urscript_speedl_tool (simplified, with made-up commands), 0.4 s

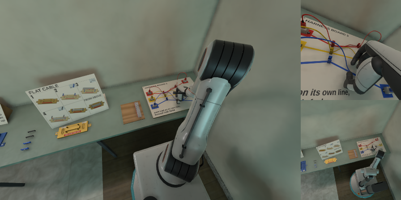R 230 752 605, -12 99 2, 6 -1 100, 14, tips 24 42 155, 24 91 157, 9 62 105, -14 57 94, -30 56 85. Base. Camera 1580, 0 78 62, 100 0 0

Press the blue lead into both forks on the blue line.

speedl(in_tool([0.066, 0.017, -0.068, 0.00, 0.68, 0.04]), a=5)
rq_move(231)
set_thumb([0.000, 0.000, 0.000])
set_index([0.000, 0.000, 0.000])
set_middle([0.000, 0.000, 0.000])
set_ring([0.000, 0.000, 0.000])
set_little([0.000, 0.000, 0.000])
set_base([0.000, 0.000, 0.000])
